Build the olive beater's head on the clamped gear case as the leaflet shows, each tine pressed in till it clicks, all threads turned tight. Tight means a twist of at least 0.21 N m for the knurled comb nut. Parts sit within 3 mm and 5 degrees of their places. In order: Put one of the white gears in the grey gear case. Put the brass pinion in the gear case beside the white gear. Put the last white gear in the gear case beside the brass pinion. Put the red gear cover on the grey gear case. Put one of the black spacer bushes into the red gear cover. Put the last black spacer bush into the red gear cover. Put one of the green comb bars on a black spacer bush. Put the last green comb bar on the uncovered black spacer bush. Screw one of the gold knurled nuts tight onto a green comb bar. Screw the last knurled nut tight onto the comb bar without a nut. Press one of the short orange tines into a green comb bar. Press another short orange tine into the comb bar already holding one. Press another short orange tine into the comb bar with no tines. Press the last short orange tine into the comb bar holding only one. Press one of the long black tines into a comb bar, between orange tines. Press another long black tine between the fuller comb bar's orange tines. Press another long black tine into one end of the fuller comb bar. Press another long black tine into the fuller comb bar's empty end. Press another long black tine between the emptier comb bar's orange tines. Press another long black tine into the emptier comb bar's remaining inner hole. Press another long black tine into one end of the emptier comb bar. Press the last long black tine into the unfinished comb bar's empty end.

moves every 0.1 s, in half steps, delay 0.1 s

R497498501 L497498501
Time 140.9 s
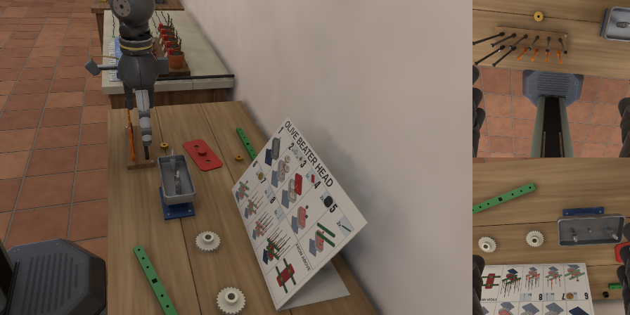C536 R458595411501600500470500595126t500425645i523574647m500574647r477574647e411507355 L434582494500600500529500404126t500576645i523426647m500426647r477426647e373498540

L485504509
L467510518
L447518533
L429526544
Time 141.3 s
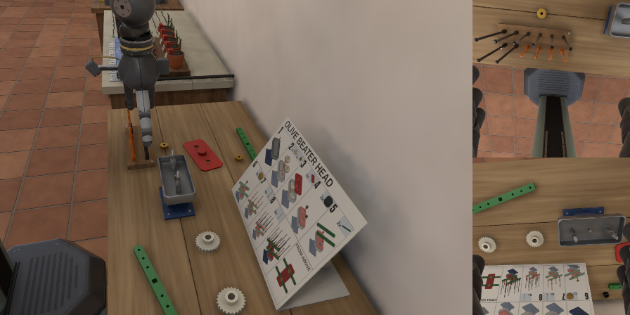C536 R459595411500600500470500595126t500425645i523574647m500574647r477574647e411507354 L430584497500600500529500404126t500576645i523426647m500426647r477426647e371498543

L417530550
L415532551
L422528545
L431526541
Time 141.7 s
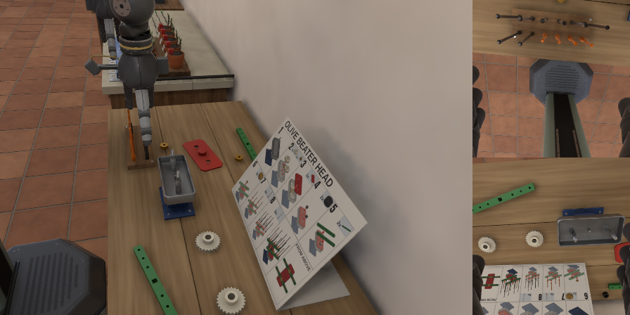C536 R458595411500600500470500595126t500425645i523574647m500574647r477574647e411507354 L413591508501600500529500404126t500576645i523426647m500426647r477426647e361502559

L446520532e463512538
L460514524e472508522
L474508512
hold
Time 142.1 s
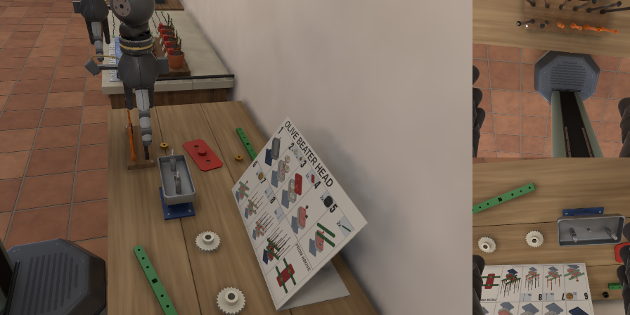C536 R458595411500600500470500595126t500425645i523574647m500574647r477574647e411507355 L402595514500600500530500404126t500576645i523426647m500426647r477426647e352505568

L497498501
hold
hold
hold
hold
